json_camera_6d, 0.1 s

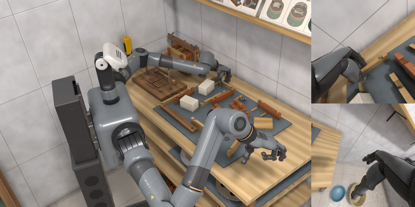R 352 181 1159, 13 79 59, 99 -16 0, 96, tips 17 -13 122, 29 106 123, 6 107 125, -13 40 67. L 386 -121 1981, 13 78 61, -80 45 -40, 25, tips 17 -26 124, 25 -67 125, 6 -68 124, -13 -40 67. Base. Camera 1163, -12 -79 -60
{"right": {"position": [0.352, 0.181, 1.159], "rotation": [-0.092, -0.586, 0.805, 0.988, -0.157, -0.002], "gripper": 0.096, "thumb": [0.017, -0.013, 0.122], "index": [0.029, 0.106, 0.123], "middle": [0.006, 0.107, 0.125], "ring": [-0.013, 0.040, 0.067]}, "left": {"position": [0.386, -0.121, 1.981], "rotation": [0.581, 0.437, -0.686, -0.803, 0.446, -0.395], "gripper": 0.025, "thumb": [0.017, -0.026, 0.124], "index": [0.025, -0.067, 0.125], "middle": [0.006, -0.068, 0.124], "ring": [-0.013, -0.040, 0.067]}, "base": [0.000, 0.000, 0.000]}

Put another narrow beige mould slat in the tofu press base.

{"right": {"position": [0.352, 0.181, 1.159], "rotation": [-0.092, -0.586, 0.805, 0.988, -0.156, -0.001], "gripper": 0.096, "thumb": [0.017, -0.013, 0.122], "index": [0.029, 0.106, 0.124], "middle": [0.006, 0.107, 0.125], "ring": [-0.013, 0.040, 0.067]}, "left": {"position": [0.386, -0.121, 1.980], "rotation": [0.581, 0.437, -0.687, -0.803, 0.446, -0.395], "gripper": 0.014, "thumb": [0.017, -0.033, 0.124], "index": [0.024, -0.062, 0.125], "middle": [0.006, -0.063, 0.124], "ring": [-0.013, -0.040, 0.067]}, "base": [0.000, 0.000, 0.000]}
